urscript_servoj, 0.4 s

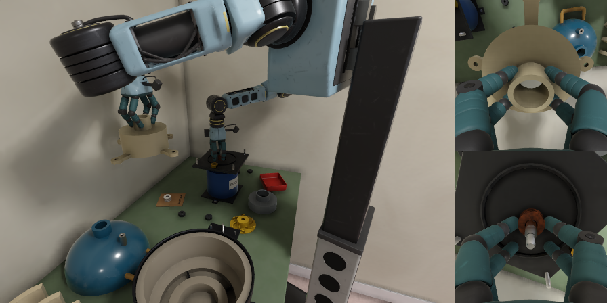R joints 42 20 -75 85 46 -82 -77, 420 -54 182, 0 0 -100, -74 67 0, 28, tips 19 -21 131, 19 22 131, -19 25 131, -19 -26 131. L joints 61 54 -62 106 75 -98 -34, 466 245 397, 0 0 -100, -17 99 0, 30, tips 18 23 130, 19 -23 130, -19 -24 130, -19 24 130. Torso joints 929. Base. Camera -153 628 594, 55 -73 -40, -80 -60 -1
servoj([0.7335, 0.3565, -1.3018, 1.4775, 0.8009, -1.4321, -1.3363]) # right
rq_move(192) # right
set_thumb([0.019, -0.021, 0.131]) # right
set_index([0.019, 0.022, 0.131]) # right
set_middle([-0.019, 0.025, 0.131]) # right
set_ring([-0.019, -0.026, 0.131]) # right
servoj([1.0674, 0.9473, -1.0779, 1.8504, 1.3119, -1.7158, -0.5901]) # left
rq_move(187) # left
set_thumb([0.018, 0.023, 0.130]) # left
set_index([0.019, -0.023, 0.130]) # left
set_middle([-0.019, -0.024, 0.130]) # left
set_ring([-0.019, 0.024, 0.130]) # left
set_torso([0.929])
set_base([0.000, 0.000, 0.0000])

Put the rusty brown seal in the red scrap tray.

servoj([0.7328, 0.3563, -1.3023, 1.4775, 0.8000, -1.4313, -1.3358]) # right
rq_move(194) # right
set_thumb([0.018, -0.021, 0.131]) # right
set_index([0.019, 0.022, 0.130]) # right
set_middle([-0.019, 0.019, 0.131]) # right
set_ring([-0.019, -0.021, 0.131]) # right
servoj([1.0687, 0.9484, -1.0764, 1.8533, 1.3135, -1.7178, -0.5886]) # left
rq_move(222) # left
set_thumb([0.017, -0.002, 0.120]) # left
set_index([0.025, 0.017, 0.108]) # left
set_middle([-0.013, 0.019, 0.102]) # left
set_ring([-0.013, -0.018, 0.104]) # left
